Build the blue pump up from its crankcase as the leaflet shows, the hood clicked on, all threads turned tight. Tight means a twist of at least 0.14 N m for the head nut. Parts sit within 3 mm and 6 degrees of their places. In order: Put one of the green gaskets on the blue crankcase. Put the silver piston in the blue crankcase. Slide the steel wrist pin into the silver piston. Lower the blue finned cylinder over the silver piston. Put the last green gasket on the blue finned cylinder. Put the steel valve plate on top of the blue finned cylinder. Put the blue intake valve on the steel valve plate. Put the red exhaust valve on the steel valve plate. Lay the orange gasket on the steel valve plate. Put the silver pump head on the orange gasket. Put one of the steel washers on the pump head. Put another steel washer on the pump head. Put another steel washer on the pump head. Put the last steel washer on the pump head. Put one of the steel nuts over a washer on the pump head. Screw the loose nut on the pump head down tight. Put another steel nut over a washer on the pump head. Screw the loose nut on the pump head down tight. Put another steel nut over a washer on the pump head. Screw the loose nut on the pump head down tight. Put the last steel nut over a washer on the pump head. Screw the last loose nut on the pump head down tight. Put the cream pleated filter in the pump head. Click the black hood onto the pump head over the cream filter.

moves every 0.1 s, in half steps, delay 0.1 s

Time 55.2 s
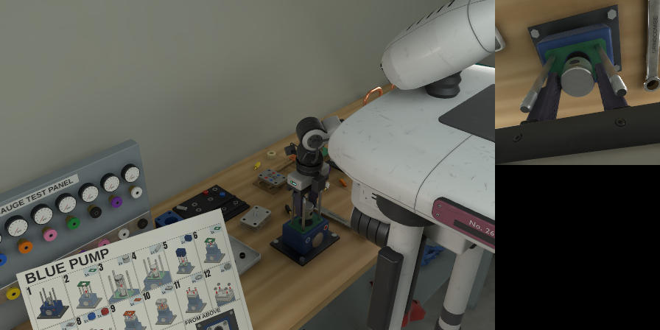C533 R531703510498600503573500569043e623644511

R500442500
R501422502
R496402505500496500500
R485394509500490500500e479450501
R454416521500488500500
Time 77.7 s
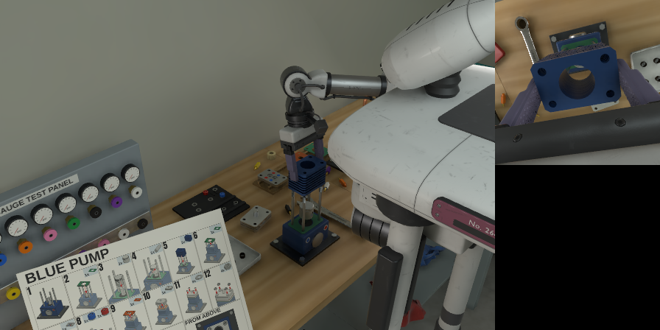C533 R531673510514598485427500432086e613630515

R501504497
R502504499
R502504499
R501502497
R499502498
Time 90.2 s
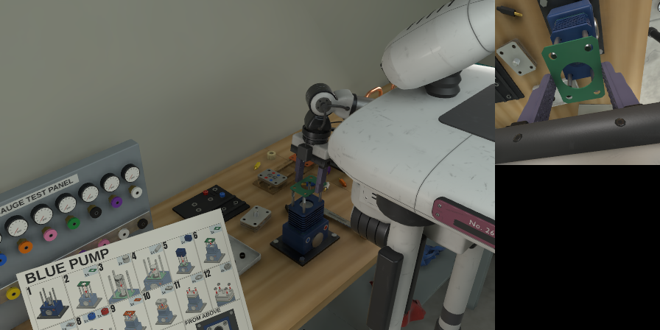C533 R532684510490599491568500427057e626649509

R496510498
R497510499
R500510500
R500508500
hold
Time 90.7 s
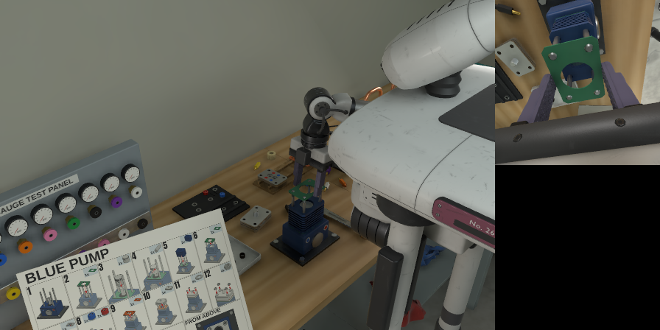C533 R531687510490599491568500427057e625650510

hold
hold
R500508500
R500518500
R500532500
R500538500
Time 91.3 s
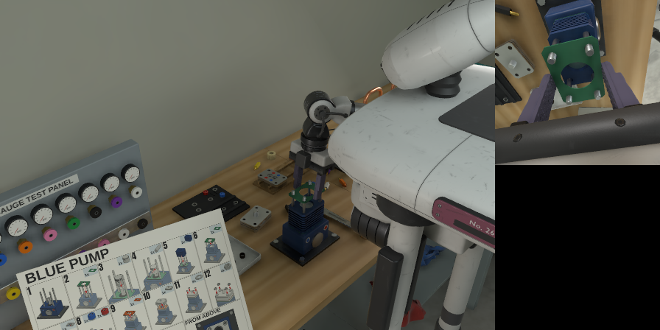C533 R531689510490599491568500427057e625652510

R500536500
R499526498
R500518500
R500512500
R500506500
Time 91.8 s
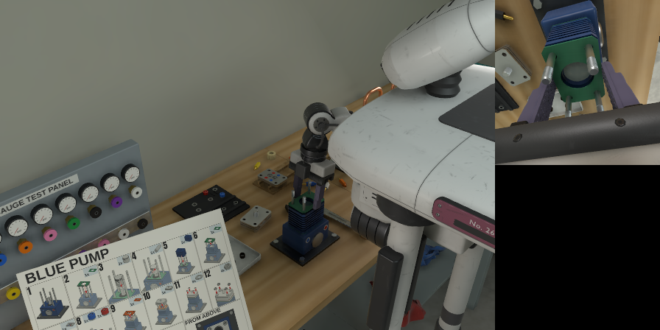C533 R531697510490599491568500427057e626656510

hold
hold
R500502500500500500511
hold
hold
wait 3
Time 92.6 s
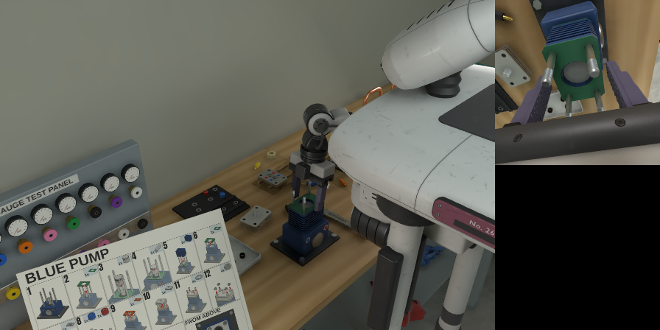C533 R531697510490599491568500427068e626656510

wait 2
R500486500
R500470500
R499448503
R499430506502500499503
R493416523
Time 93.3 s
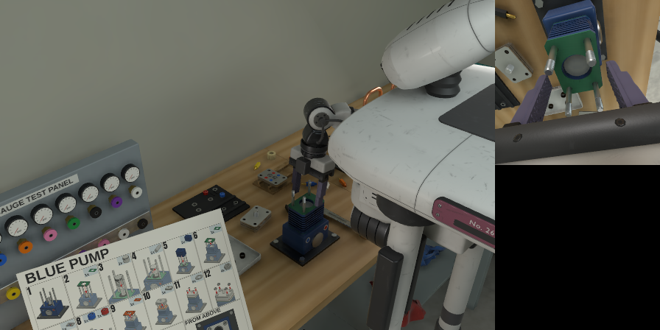C533 R531692510490599491568500427068e626653510

R489416542502498496506
R479448572502498496500e468434513
R471488593504498495504e464446518
R469526602
R468546600503498498504
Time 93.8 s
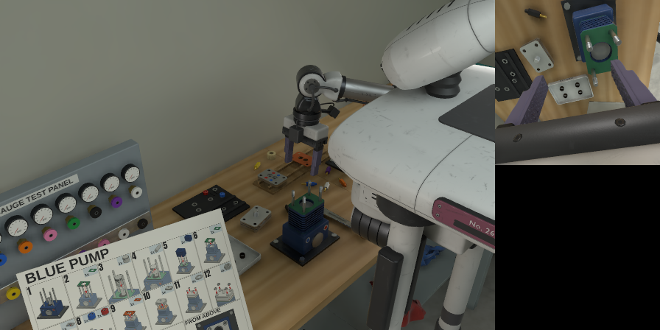C533 R527676523493599493569500428078e619639513

R470560596505498497500
R471564593505498497504
R472566592505498497500
R472568592504498495504
R471570591504498495500
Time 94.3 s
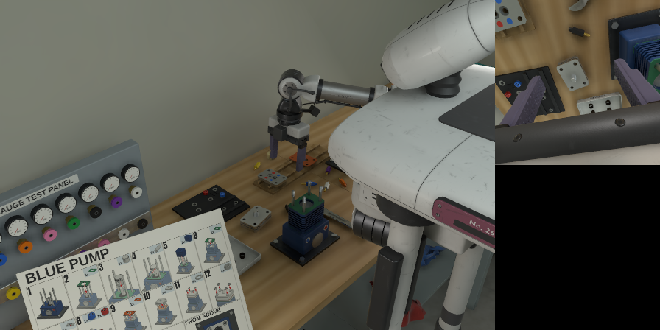C533 R519689547495600495570500429086e608645522

R471570591505498497504
R471570591505498497500
R474570587505500497500
R475564577505500497500
R481556564505498497500
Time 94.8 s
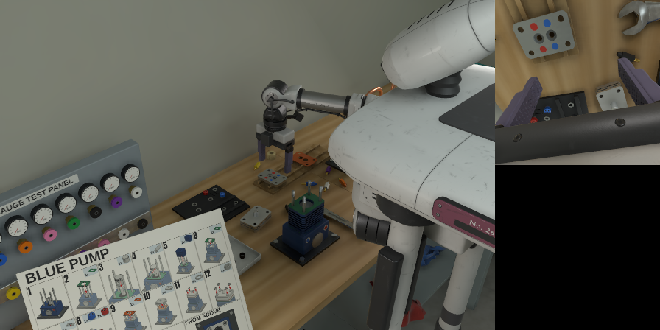C533 R512706569499600498571499430094e594652530

R487546541
R494536520503500501503
R499522506
R499508503502500499500
R500502500
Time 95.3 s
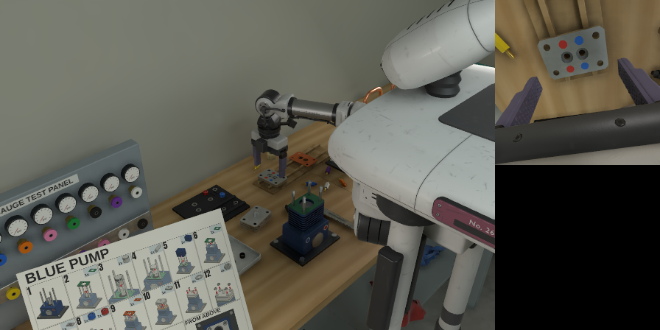C533 R509716579500600500571500430094e588657532

hold
hold
hold
hold
R505508504
R509518511
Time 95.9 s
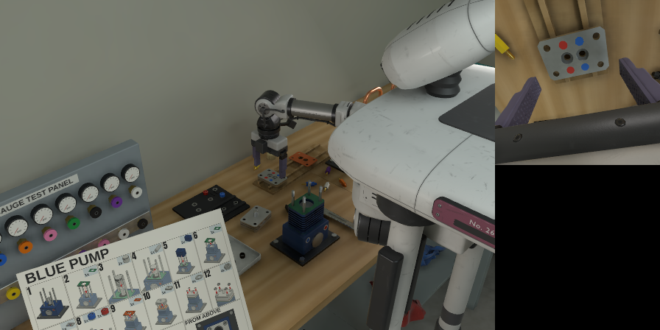C533 R509716579500600500571500430097e587656532

R513532513
R509540511
R506536506
R501524502
R500512500
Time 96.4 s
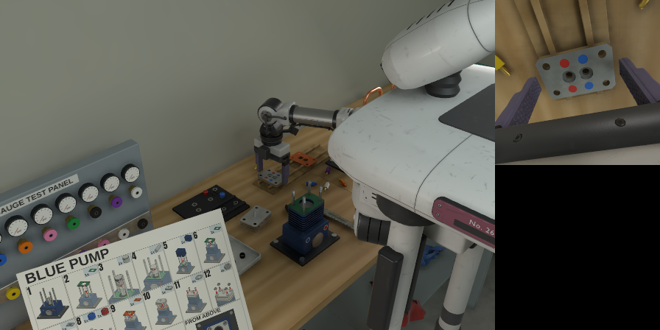C533 R511724581500600500571500430097e588660532

hold
hold
R500500500500498500480
hold
hold
hold
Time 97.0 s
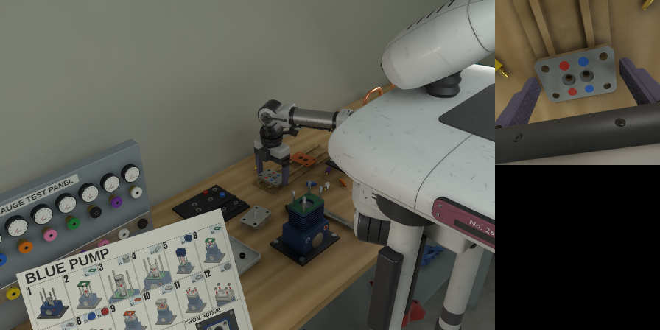C533 R511725581500600500572500431097e588661532

hold
hold
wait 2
R500488500
R501474497500504500500
R505452485500514500500
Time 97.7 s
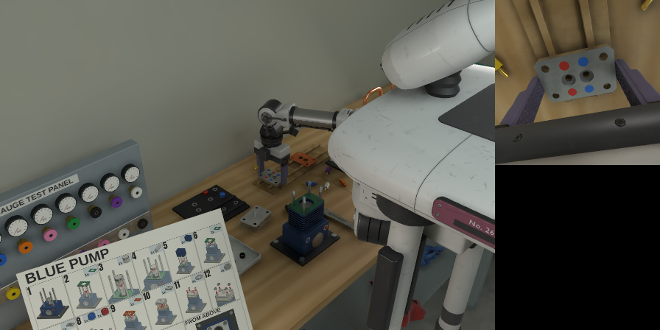C533 R511724581500600500572500430086e588661532

R511436468500528500500
R516424446501544502500
R520422426500554500500
R522420418500560500500
R523418415498562501500
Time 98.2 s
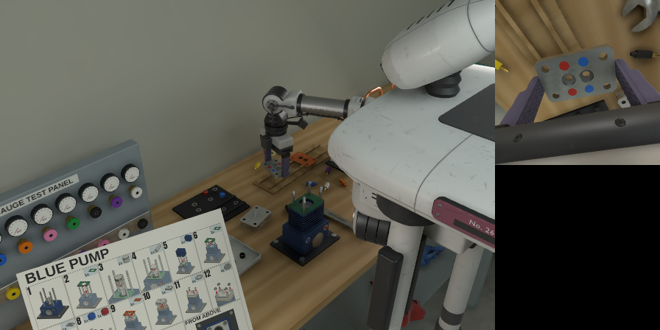C533 R515708569500600501545500411086e595652529

R525418414498562501500
R524420413498562501500
R524426410499562498500
R525430407499562498500
R528440401500562500500
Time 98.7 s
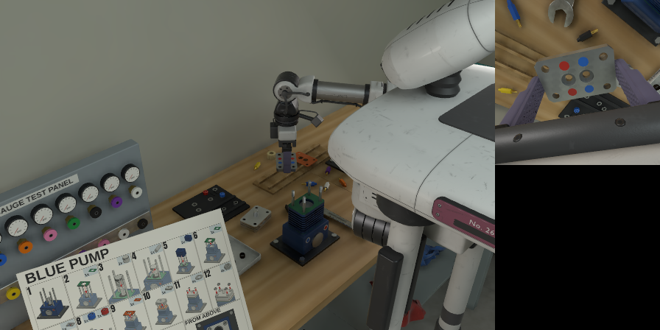C533 R521689547500600500493500400086e607639522

R529450395498562501500
R529468391498562501500
R529480391497562499500e540468454
R527492399497556499500e535496469
R522498414498546501500e529508478
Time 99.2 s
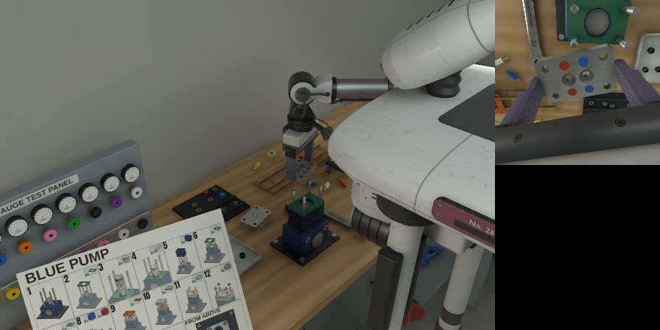C533 R528680520501600500443501418086e617627510

R515508441498532501500e519508486
R508514467498518501500e508502490
R503512486498508501500
hold
hold
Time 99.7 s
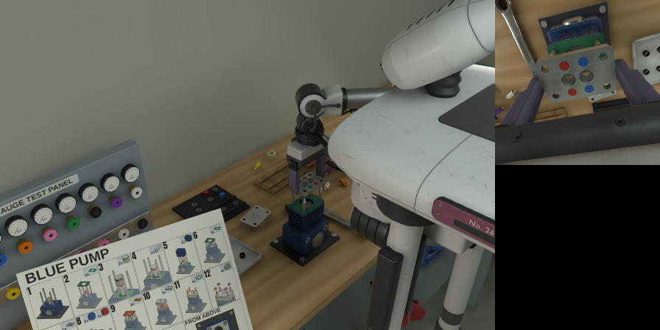C533 R531682510500600499427500431086e622628506

hold
R498500501
R498504501
R498506501
R500508500
R500508500501500497500
